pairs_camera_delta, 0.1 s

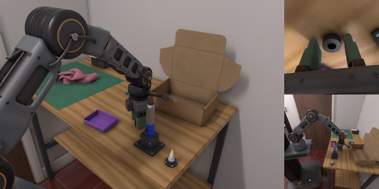R -12 98 828, -1 87 48, 35 46 -82, 44. Camera 510, 1 -88 -48

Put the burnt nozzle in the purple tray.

position x=+1 y=-33 z=-20 rotation rx=+0.0 ry=+0.2 rz=+0.1
